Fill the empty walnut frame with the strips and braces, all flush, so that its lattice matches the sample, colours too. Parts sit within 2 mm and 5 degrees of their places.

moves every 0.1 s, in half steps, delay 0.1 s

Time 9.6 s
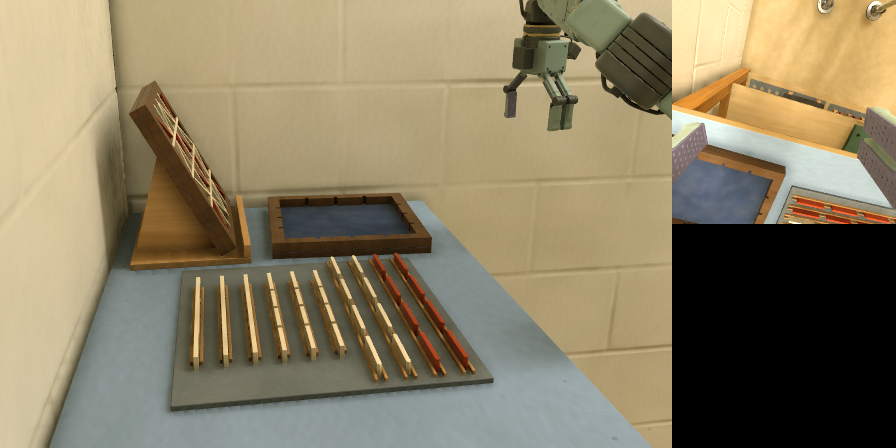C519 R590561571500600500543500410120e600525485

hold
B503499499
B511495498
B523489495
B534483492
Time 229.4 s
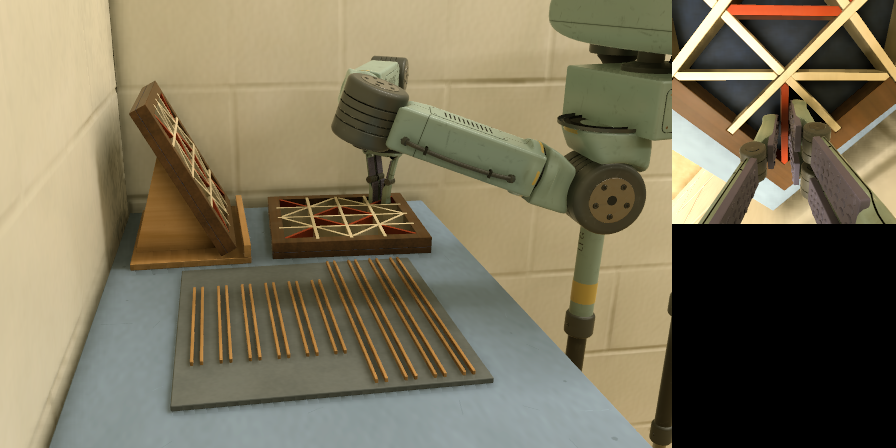C519 R524605603497600502422496562011e513546512

hold
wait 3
R500490500
R499480499500500500520
R496464493
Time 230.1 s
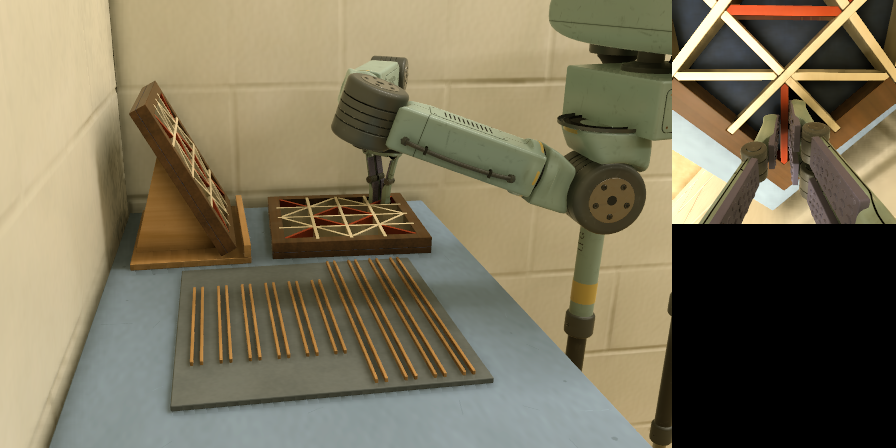C519 R524604603497600503422496562008e513545512

R487450484499498499539
R472440466
R458438449499500499540e508488451
R448444433499500499539
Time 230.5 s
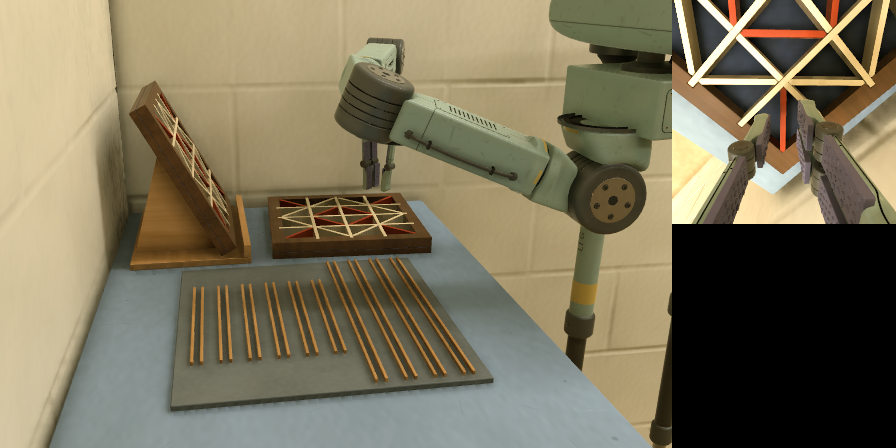C519 R521595600497600502421497562028e514542509

R443450427499500499540
R443456427497500497540
R441460426497500497540
R441462426499500499540
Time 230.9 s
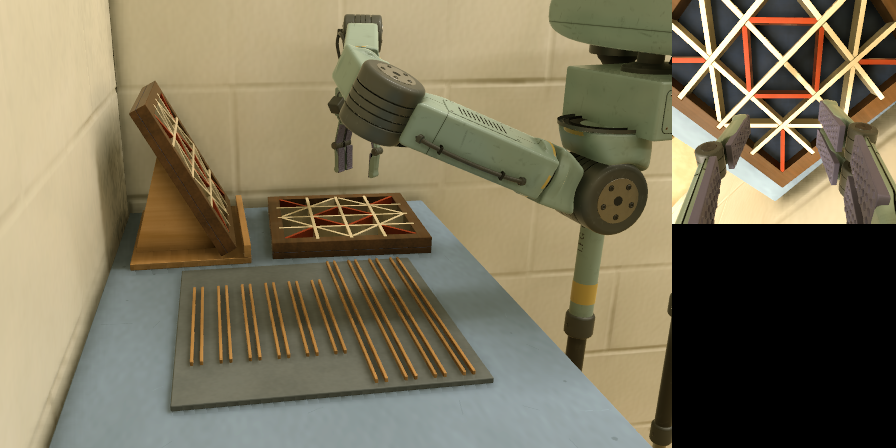C519 R509583584499600502421498562068e517540493

R439460423497500500540
R440460424497500500539e512498461
R441460426
R450466437
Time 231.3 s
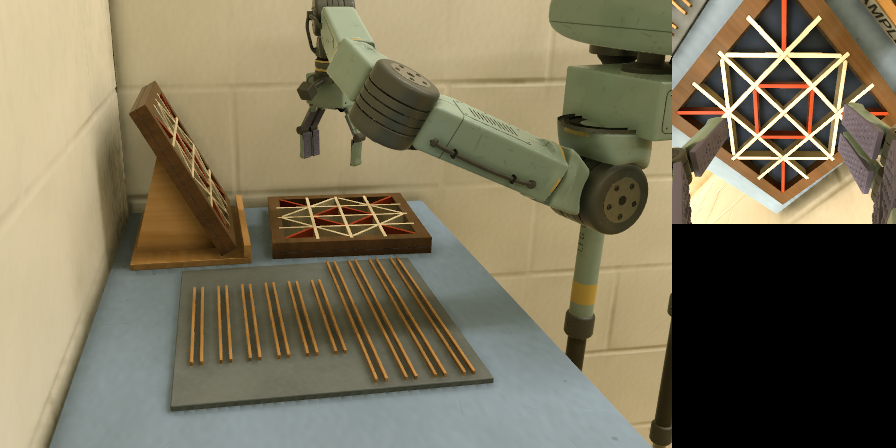C519 R496574568500600501421499562103e520539483

R460470450
R472476466
R480482474
R489488486
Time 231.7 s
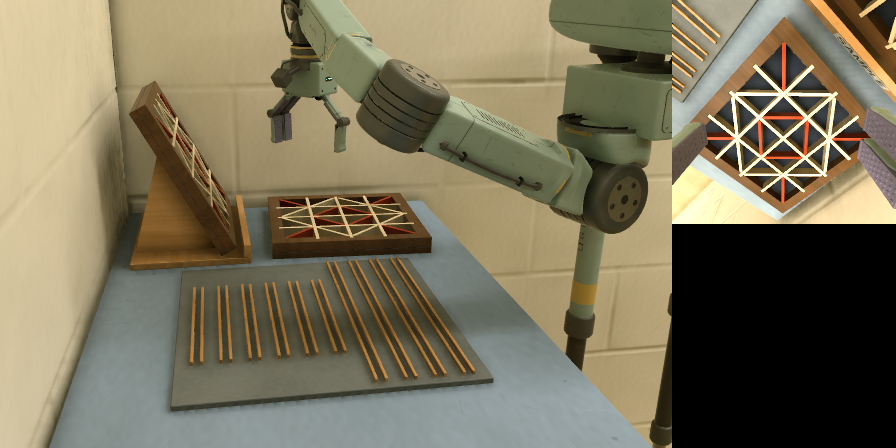C519 R488568558500600501421500562120e522538480

R494494491
R497498497
hold
hold
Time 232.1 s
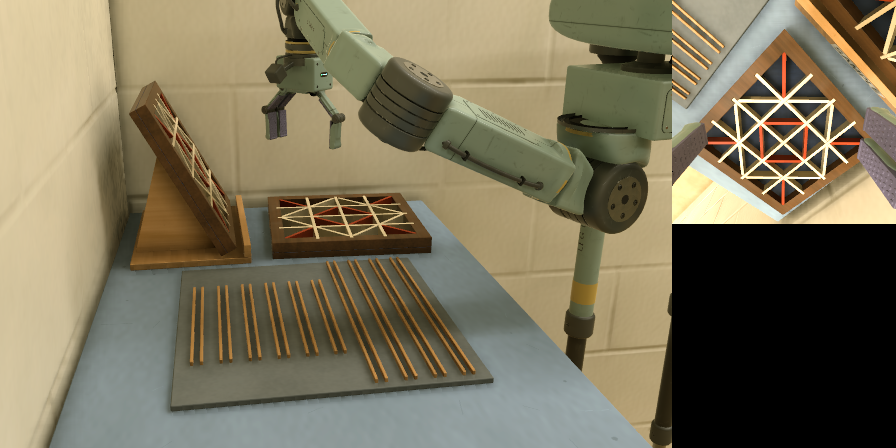C519 R487567556500600500421500562120e522538479

hold
hold
hold
hold
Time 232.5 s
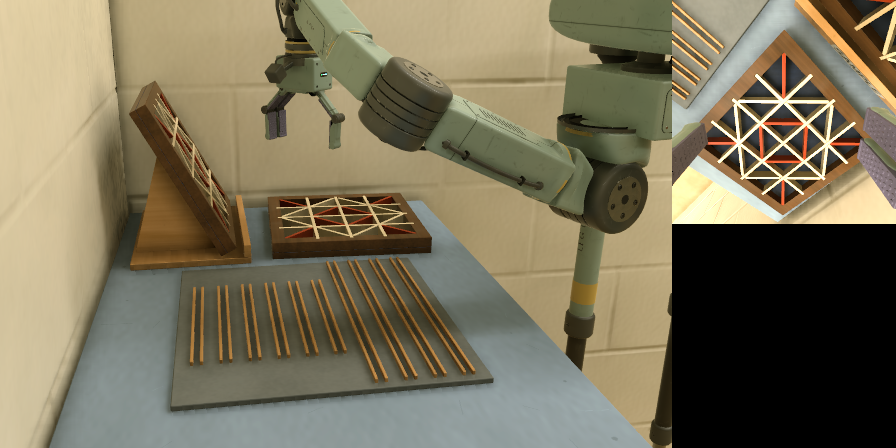C519 R487567557500600500421500562120e522538479

hold
hold
hold
hold
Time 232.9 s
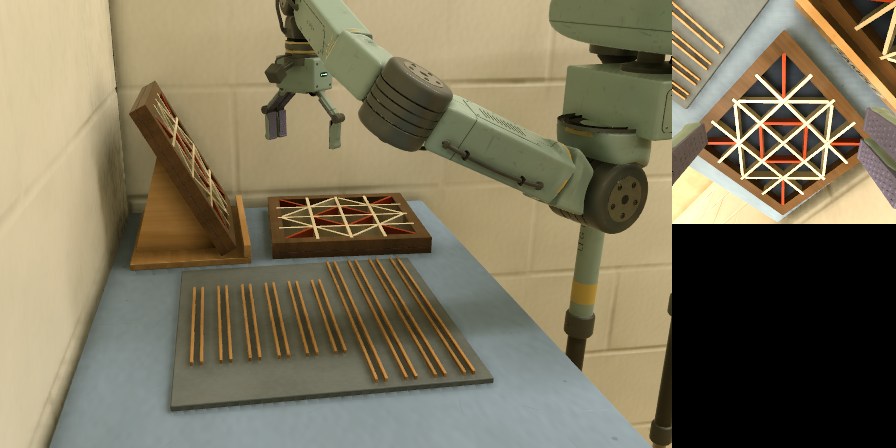C519 R487567557500600500421500562120e522538479

done
